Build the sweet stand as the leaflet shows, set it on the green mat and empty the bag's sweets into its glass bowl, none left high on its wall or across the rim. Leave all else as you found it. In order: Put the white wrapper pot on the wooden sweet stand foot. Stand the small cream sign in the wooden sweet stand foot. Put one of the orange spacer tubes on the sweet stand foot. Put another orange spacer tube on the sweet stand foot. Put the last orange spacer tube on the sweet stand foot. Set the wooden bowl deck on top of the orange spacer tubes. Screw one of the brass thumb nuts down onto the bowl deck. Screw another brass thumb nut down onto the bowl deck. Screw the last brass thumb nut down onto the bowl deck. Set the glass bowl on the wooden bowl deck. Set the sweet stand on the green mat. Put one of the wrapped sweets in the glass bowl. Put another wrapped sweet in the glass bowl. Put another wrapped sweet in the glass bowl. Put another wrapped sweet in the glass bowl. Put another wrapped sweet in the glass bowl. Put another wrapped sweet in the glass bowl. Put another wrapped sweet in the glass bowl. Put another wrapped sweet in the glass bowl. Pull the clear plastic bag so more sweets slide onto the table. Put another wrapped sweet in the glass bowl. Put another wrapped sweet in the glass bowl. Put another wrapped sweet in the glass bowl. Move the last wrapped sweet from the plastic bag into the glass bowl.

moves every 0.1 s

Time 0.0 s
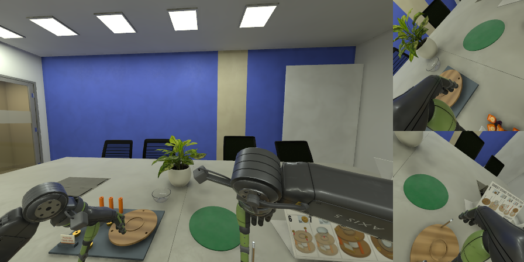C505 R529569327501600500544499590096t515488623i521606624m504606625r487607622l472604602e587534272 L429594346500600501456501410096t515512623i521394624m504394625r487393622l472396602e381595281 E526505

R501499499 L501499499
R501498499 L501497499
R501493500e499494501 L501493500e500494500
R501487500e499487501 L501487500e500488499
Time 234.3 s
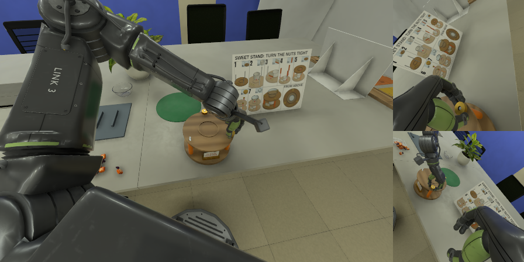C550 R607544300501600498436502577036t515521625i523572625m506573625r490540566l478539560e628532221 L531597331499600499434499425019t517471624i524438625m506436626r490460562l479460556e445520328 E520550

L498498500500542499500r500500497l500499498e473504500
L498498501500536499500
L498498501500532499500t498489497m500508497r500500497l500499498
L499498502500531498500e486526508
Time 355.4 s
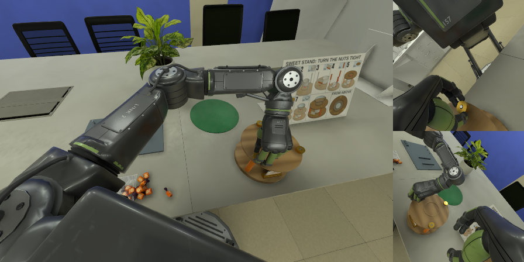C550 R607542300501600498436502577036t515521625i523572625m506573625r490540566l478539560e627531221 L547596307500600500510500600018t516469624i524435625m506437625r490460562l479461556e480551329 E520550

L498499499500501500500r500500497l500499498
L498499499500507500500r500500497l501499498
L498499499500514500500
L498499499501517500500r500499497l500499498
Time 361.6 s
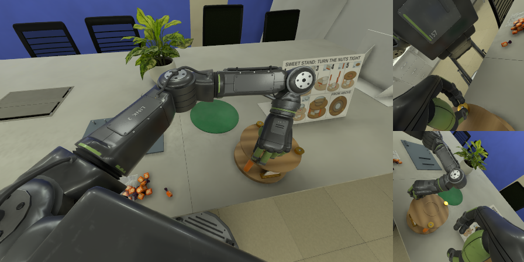C550 R607543300501600498436502577036t515521625i523572625m506573625r490540566l478539560e627532221 L546595307500600500536501593010t520463622i523439624m506437624r490458557l479458552e486551326 E520550

hold
hold
hold
L499499499500500500500
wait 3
Lt500473487i499514495m500514493r500499500
Lt499479491i500509497m500510495r500500501l500500501
Lt497497499i501499500m501501499r500501504l500500503
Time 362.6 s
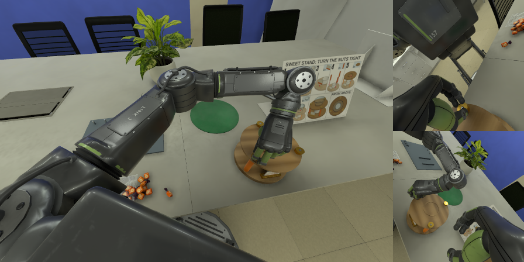C550 R607543300501600498436502577036t515521625i523572625m506573625r490540566l478539560e627532221 L546595307499600500535501594010t520463623i523440624m505438624r490457557l478458552e486551326 E520550

Lt496513502i501490501m501492501r500502508l500501505
Lt495516502i501488501m501490501r500501505l501502507
Lt495519502i501488501m501490501
Li500495501m500496501r500500502l501501503
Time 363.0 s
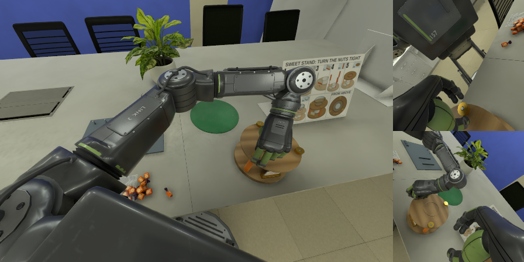C550 R607543300501600498436502577036t515521625i523572625m506573625r490540566l478539560e627532221 L546595307499600500536501593037t515479625i524427625m506428625r490459563l479460559e486551326 E520550

Lt499503500i500499500m500499500
L498499500500499500500t500498500r500500502
L498501500501489499500r500500502l500500501
L498503499501476499500
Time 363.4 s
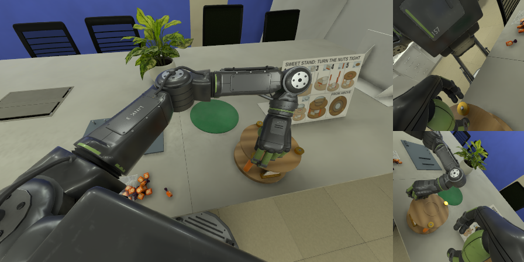C550 R607543300501600498436502577036t515521625i523572625m506573625r490540566l478539560e627532221 L546596307500600500525500597037t515479625i524428625m506428625r490459565l479461560e484552327 E520550

L497503500501469500500r500501501
L498502500500468500500e472501512
L499500499499478500500
L499499499
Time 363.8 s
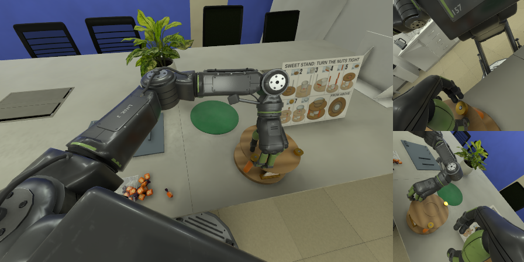C550 R607544300501600498436502577036t515521625i523572625m506573625r490540566l478539560e628532220 L546598307500600500488500599036t515479625i524428625m506428625r490460566l479461560e474554332 E520550

L499500499500498500500
hold
hold
L498497501t500496500i500503500m500503500
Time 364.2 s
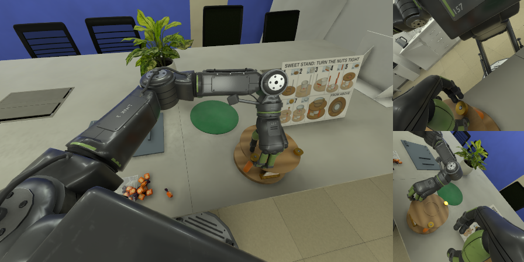C550 R607544300501600498436502577036t515521625i523572625m506573625r490540566l478539560e628532220 L546598307500600500487500599036t515479625i524428625m506428625r490460566l479461560e473554332 E520550

L498495502500501499500t500494500i500504500m500505500
Li500505500
L499498500500501500500t500495500i500505500m500505500
L499499499500506500500t500495500i500504500m500505500
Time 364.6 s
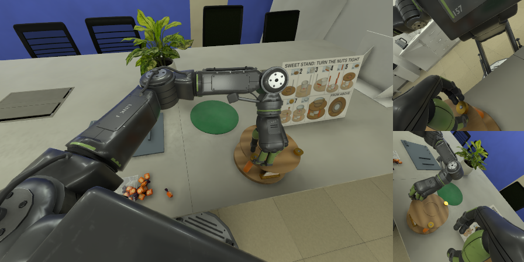C550 R607544300501600498436502577036t515521625i523572625m506573625r490540566l478539560e628532220 L546597308500600500489500599025t515472625i524433625m506432626r490460566l479461560e473554332 E520550

L499499499500512500500t500495500i500502500m500500499
L499499500500515500500t500495500i500499500m500499500
L499499500500514500500t500499500i500501500m500501500
L498499500500509500500t501487496i499508498m500509498r500500499l500500498
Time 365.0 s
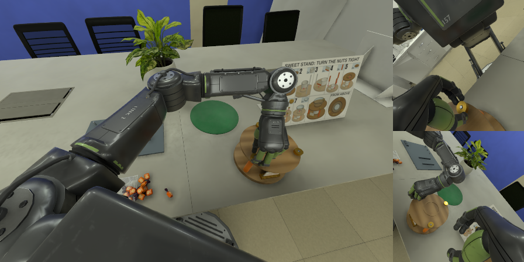C550 R607544300501600498436502577036t515521625i523572625m506573625r490540566l478539560e627532220 L546597308500600500509500600021t515469625i524433626m506433626r490460566l479461560e478554330 E520550

L498500499t502474489i498516495m499516494r500500497
Lt504465483i497520493m499520491l501500497
Lt503470487i497516495m500516493r500500497
L499501500500501500500t503476488i498511496r500500497l501499497
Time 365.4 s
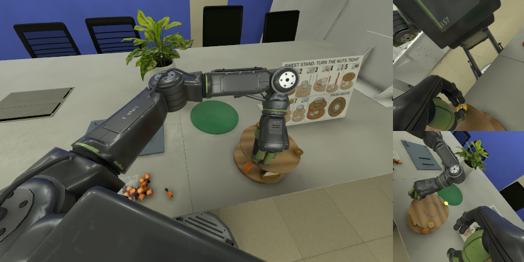C550 R607544300501600498436502577036t515521625i523572625m506573625r490540566l478539560e628532221 L546596308500600500510500599009t516462623i524439624m505436625r490460563l479461557e479554330 E520550

L499502500500508500500t503475488
L499502500500514499500t503474487i498512496r500500497l500500498e513498495
Re500500499 L498502500501517499500t502473486i498512495r500500497l500500498e515491493
L498502500501517500500t502472485i498513495m499516492l500500498e516487492
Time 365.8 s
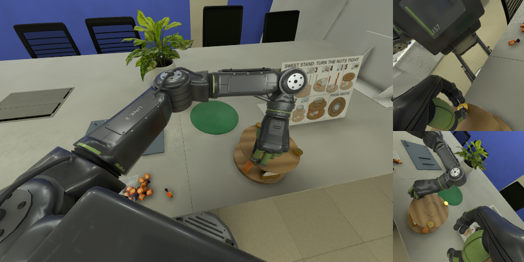C550 R607544300501600498436502577036t515521625i523572625m506573625r490540566l478539560e627532220 L546596307501600500530500596009t519462623i524439624m506437625r490460559l479460554e483552328 E520550

L498502500501511500500
Lr500499498l500499498
L497502501500501500500
hold
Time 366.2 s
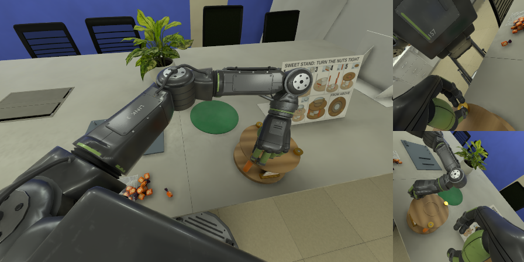C550 R607544300501600498436502577036t515521625i523572625m506573625r490540566l478539560e627532221 L546596308500600499535500594009t520462623i524439624m505437625r490459557l478459552e485550327 E520550

Lr500499499l500499499
L497502500501501500500
L497502500501505500500
L498502500500509500500r499498499
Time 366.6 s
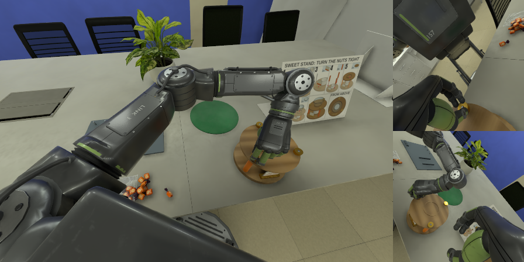C550 R607544300501600498436502577036t515521625i523572625m506573625r490540566l478539560e627532221 L546596307500600500539500592009t521462623i524439624m505438625r490459556l478458551e486550326 E520550

L498502500500511500500
L497503500500511500500
L497503501501508500500
hold
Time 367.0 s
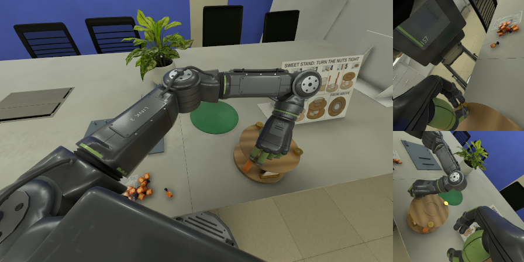C550 R607544300501600498436502577036t515521625i523572625m506573625r490540566l478539560e627532221 L546596308500600500550500587009t523462623i524438624m505438624r490457556l478458551e489550325 E520550

L497503501
L497503501500500500500
L499499500
hold
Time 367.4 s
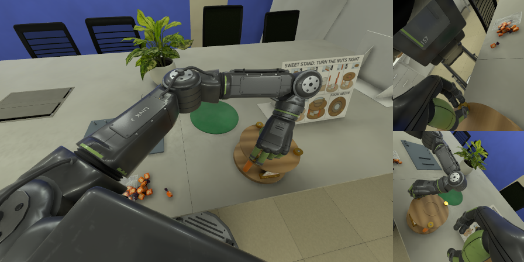C550 R607544300501600498436502577036t515521625i523572625m506573625r490540566l478539560e627532221 L546596307500600500550500587009t523462623i524438624m505438625r490457556l478458551e489550324 E520550

hold
hold
L499499499500500500500
hold
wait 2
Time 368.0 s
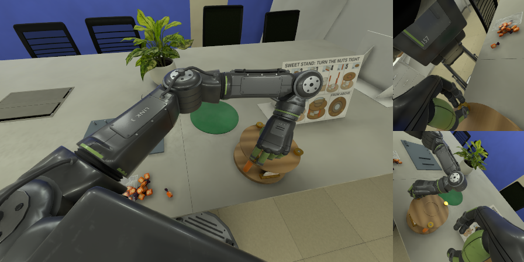C550 R607544300501600498436502577036t515521625i523572625m506573625r490540566l478539560e627532220 L547596307499600500549500587009t523462623i524438624m505438625r490457556l478458551e490550324 E520550

Lt498472486
Lt498476489i498511496m501511494r500500501l500501501
Lt494494497i499501499m501501498r500501502l501502503
Lt492513501i500491501m501491500r500502505l501501505
Lt492519502i500488501m501488501r500502508l501502507
Lt493522502i500486502m501487502
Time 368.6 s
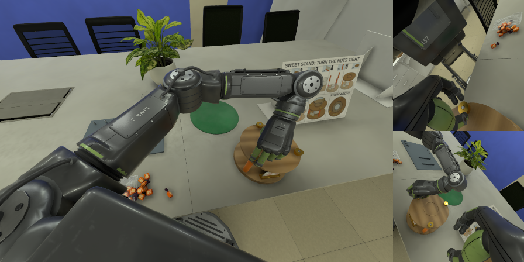C550 R607544300501600498436502577036t515521625i523572625m506573625r490540566l478539560e627532220 L547596307500600500550500587030t516475624i524429625m506429625r490459562l479460557e490550324 E520550

Lt497513501i500493501m501494501
Lt499503500i500498500r500500502
Lr500500502l500500501
Lt501498500
hold
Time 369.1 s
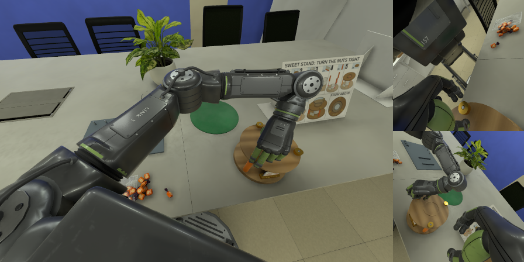C550 R607544300501600498436502577036t515521625i523572625m506573625r490540566l478539560e627532220 L547596307500600500550500587041t515481625i524425625m507425626r490460566l478461560e490550324 E520550

L498492500
L496482501501501499500e500482499
L496473501e499475498
L497468500500500500500e502478496
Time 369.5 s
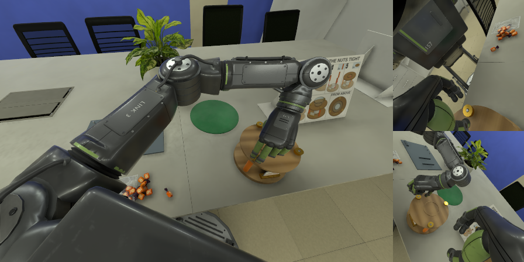C550 R607544300501600498436502577036t515521625i523572625m506573625r490540566l478539560e627532220 L546587308501600500551499586041t515481625i524425625m507425626r490460566l478461560e489544324 E520550

L499474500
hold
hold
hold
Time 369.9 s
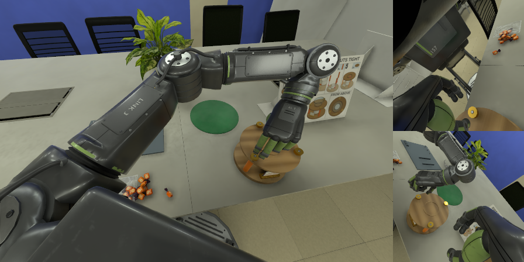C550 R607544300501600498436502577036t515521625i523572625m506573625r490540566l478539560e627532220 L546583308500600500550500586041t515481625i524425625m507425626r490460566l478461560e489541323 E520550

L498499499
Lt500502500i500496500m500499500
Lt500516501i500481499m500489500r500499505l501500502
Lt498534497i499461492m499470496r498489532l501499517
Lt499545488i498453484m498454488r495451548l496476542
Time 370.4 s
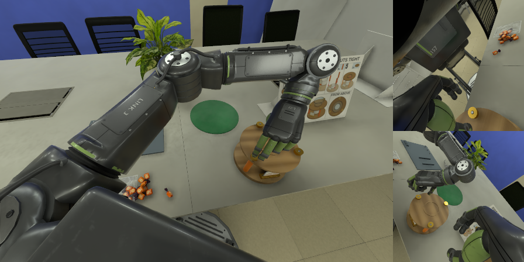C550 R607544300501600498436502577036t515521625i523572625m506573625r490540566l478539560e627532220 L546583308500600500550500586070t514495625i524407624m507414625r490459575l479462564e489541323 E520550

Lt499539483i497467485m497458484r497422536l490435537
Lt499524485i498481488m498474487r498422508l490419509
Lt501511490m499488492r502453490l494437484
Ll499472481
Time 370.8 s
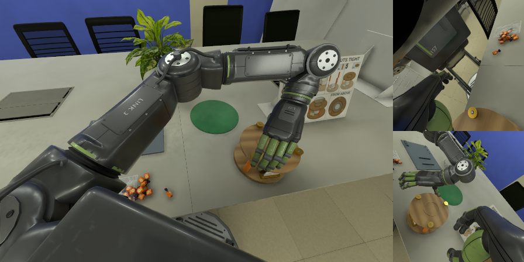C550 R607544300501600498436502577036t515521625i523572625m506573625r490540566l478539560e627532220 L546583308500600500550500586096t513535608i521372608m504372610r486376608l469384593e489541323 E520550

Lt502501499m500499500r501494497l501492491
L492500506500495500500t501500500
L482502516500488500500
L469503528500478500500i500501501l500499499
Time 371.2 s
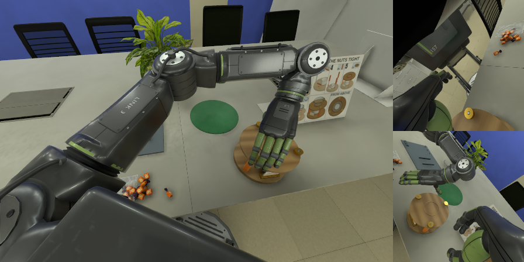C550 R607544300501600498436502577036t515521625i523572625m506573625r490540566l478539560e627532221 L543583311500600500543500590096t515536607i521371607m504371610r487370605l470376585e484541326 E520550

L459505537500469500500e441504525
L455506541500464500500m500500499e432503521
L456506539500462500500e430501513
L457506538500461500500e433503507
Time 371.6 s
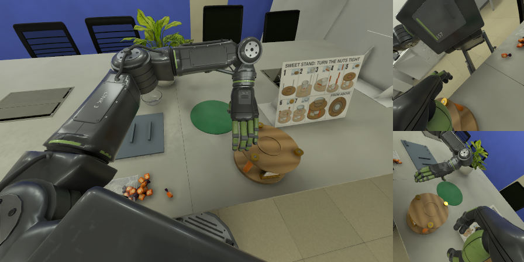C550 R607544300501600498436502577036t515521625i523572625m506573625r490540566l478539560e628532220 L525587327500600500493500600096t515536607i521372608m504371609r487370605l470375584e456543334 E520550

L459504537500461500500e435503500
L460505536500461500500e439503495
L461505535500461500500e444503491
L462505535500461500500e449503488
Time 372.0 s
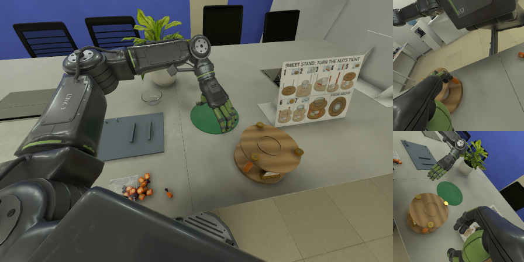C550 R608544300501600498436502577036t515521625i523572625m506573625r490540566l478539560e628532220 L508589343501600500439500579096t515536607i521372608m504371609r487370605l470376584e429544333 E520550

L463505534500461500500e452501484
L462505534500461500500
L463504533500461500500
L464504532500461501500
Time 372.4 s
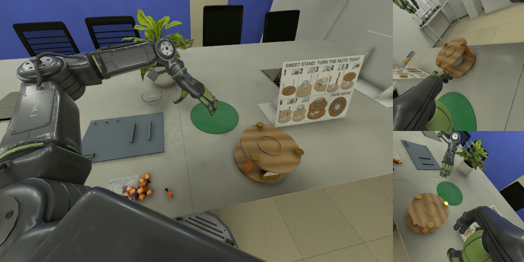C550 R608544300501600498436502577036t515521625i523572625m506573625r490540566l478539560e628532220 L494591355501600500408501539096t515536607i521372608m504371609r487370605l470376584e410545325 E520550

L463504533500461501500
L463505533500461500500e473499481
L463505533501461500500e477496482
L463505533501461501500
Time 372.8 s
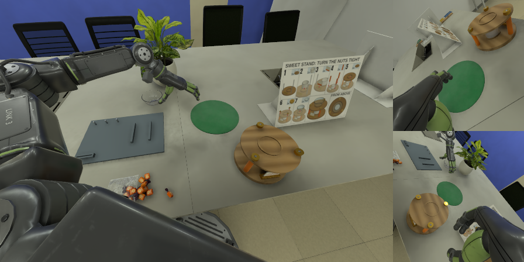C550 R608544300501600498436502577036t515521625i523572625m506573625r490540566l478539560e628532220 L477594372501600500404501474096t515536607i521372608m504371609r487370605l470376584e399545317 E520550

L463504534500461501500
L463504535500461500500
L461505536501461500500
L458506538501460501500e499495498
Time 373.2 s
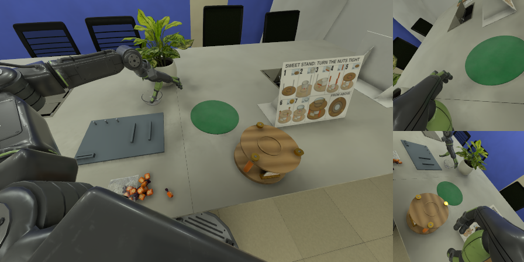C550 R608544300501600498436502577036t515521625i523572625m506573625r490540566l478539560e628532220 L460597387501600500434500425096t515536607i521372608m504371609r487370605l470376584e394545313 E520550

L458505539501460501500
L459505539500463501500
L459506538500466501500
L465505532500472501500
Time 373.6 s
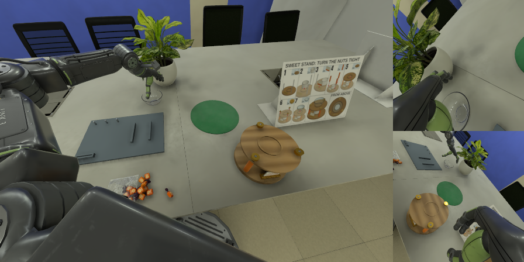C550 R608544300501600498436502577036t515521625i523572625m506573625r490540566l478539560e628532220 L442599404501600500484500401096t515536607i521372608m504371609r487370605l470376584e397544316 E520550

L473504525501479501500
L484502515501488501500
L493500506500495501500
hold
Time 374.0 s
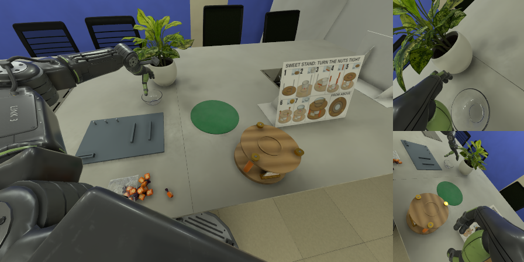C550 R608544300501600498436502577036t515521625i523572625m506573625r490540566l478539560e628532220 L434601411501600500505500400096t515536607i521372608m504371609r487370605l470376584e401544319 E520550

hold
hold
hold
L501499499
L502499498
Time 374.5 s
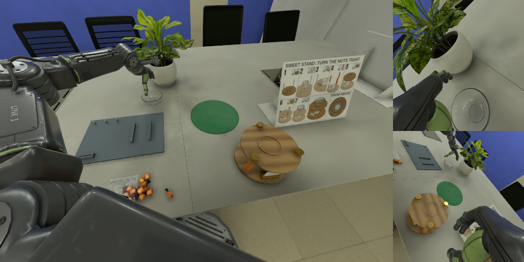C550 R608544300501600498436502577036t515521625i523572625m506573625r490540566l478539560e628532220 L434601411500600500505500400096t515536607i521372608m504371609r487370605l470376584e401544319 E520550

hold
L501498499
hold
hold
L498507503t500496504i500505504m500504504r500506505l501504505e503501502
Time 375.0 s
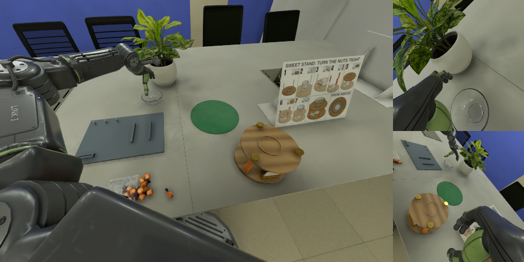C550 R608544300501600498436502577036t515521625i523572625m506573625r490540566l478539560e628532220 L435601411501600500505500400096t515536607i521372608m504371609r487370605l470376584e401544319 E520550

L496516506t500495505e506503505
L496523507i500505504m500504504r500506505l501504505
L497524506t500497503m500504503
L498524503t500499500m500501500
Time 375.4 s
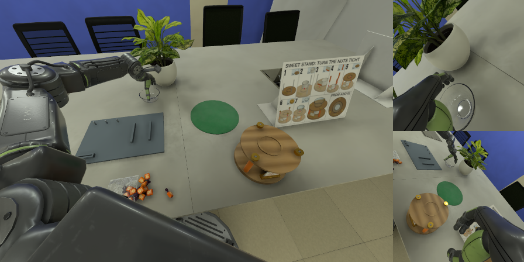C550 R608544300501600498436502577036t515521625i523572625m506573625r490540566l478539560e628532220 L433611414500600500505500400096t515530612i521377613m504376614r487377611l471380590e404547321 E520550

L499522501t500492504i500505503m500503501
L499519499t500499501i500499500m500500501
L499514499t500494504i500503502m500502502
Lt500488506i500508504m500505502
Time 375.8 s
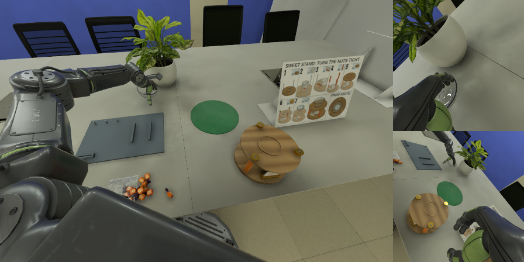C550 R608544300501600498436502577036t515521625i523572625m506573625r490540566l478539560e628532220 L433619414500600500505500400096t515526615i521379614m504378615r487377611l471380590e405550322 E520550

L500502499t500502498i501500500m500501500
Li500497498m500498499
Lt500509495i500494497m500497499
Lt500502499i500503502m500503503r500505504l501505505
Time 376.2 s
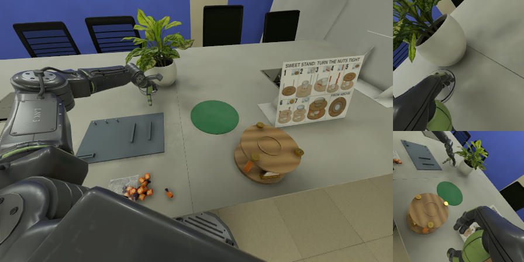C550 R608544300501600498436502577036t515521625i523572625m506573625r490540566l478539560e628532220 L433619414500600500505500400096t515528613i521377613m504377615r487377611l471380590e405551322 E520550

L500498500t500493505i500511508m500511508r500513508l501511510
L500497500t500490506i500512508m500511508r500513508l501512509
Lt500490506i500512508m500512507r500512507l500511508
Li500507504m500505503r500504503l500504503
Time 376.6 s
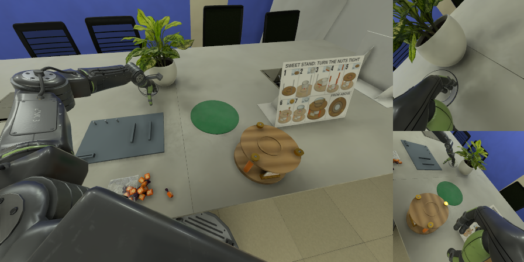C550 R608544300501600498436502577036t515521625i523572625m506573625r490540566l478539560e628532220 L433619415500600500505500400096t515518620i521390622m504391624r487391621l472394601e405551323 E520550

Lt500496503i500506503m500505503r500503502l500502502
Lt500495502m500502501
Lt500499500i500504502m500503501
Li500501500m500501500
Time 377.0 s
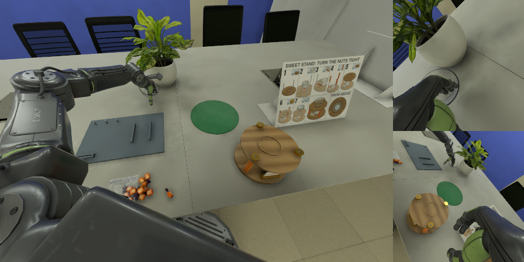C550 R608544300501600498436502577036t515521625i523572625m506573625r490540566l478539560e628532220 L433619415500600500505500400096t515514622i521395624m504394625r488393622l472395602e405551323 E520550

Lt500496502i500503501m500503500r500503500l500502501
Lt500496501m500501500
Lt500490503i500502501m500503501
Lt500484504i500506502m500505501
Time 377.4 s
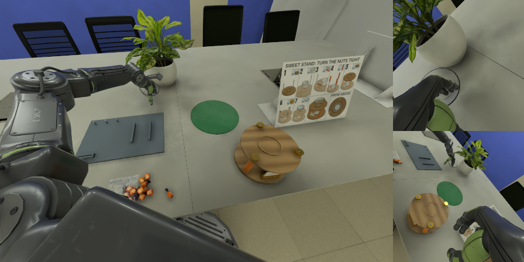C550 R608544300501600498436502577036t515521625i523572625m506573625r490540566l478539560e628532220 L433619415500600500505500400096t515509623i521398626m504396625r488396622l472397603e405551323 E520550

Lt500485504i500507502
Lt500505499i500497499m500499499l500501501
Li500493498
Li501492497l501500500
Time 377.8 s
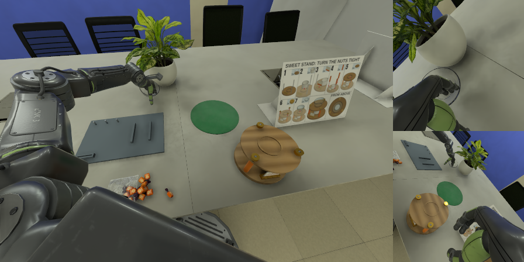C550 R608544300501600498436502577036t515521625i523572625m506573625r490540566l478539560e628532220 L433619415500600500505500400095t515508624i521397625m504397625r488396622l472398603e405551323 E520550

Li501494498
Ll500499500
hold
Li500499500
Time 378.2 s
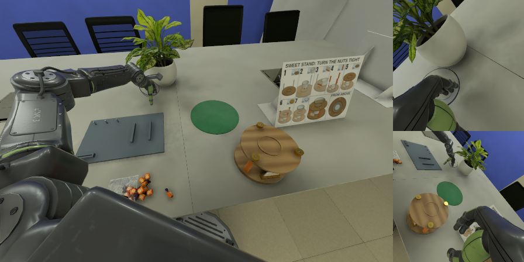C550 R608544300501600498436502577036t515521625i523572625m506573625r490540566l478539560e628532220 L433619415500600500505500400096t515510624i521394624m504396625r488396622l472397603e405551323 E520550

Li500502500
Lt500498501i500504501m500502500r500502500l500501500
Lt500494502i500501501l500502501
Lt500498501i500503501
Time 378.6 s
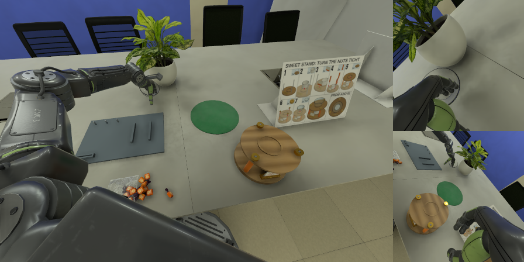C550 R608544300501600498436502577036t515521625i523572625m506573625r490540566l478539560e628532220 L433619415500600500505500400095t515507625i521396625m504398625r488398622l472398604e405551323 E520550

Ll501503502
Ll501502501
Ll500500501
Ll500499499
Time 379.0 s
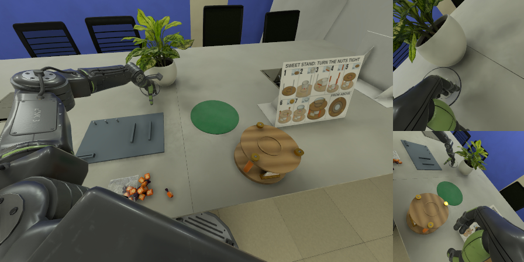C550 R608544300501600498436502577036t515521625i523572625m506573625r490540566l478539560e628532220 L433619415500600500505500400092t515508624i521403627m504398625r488398622l473401605e405551323 E520550

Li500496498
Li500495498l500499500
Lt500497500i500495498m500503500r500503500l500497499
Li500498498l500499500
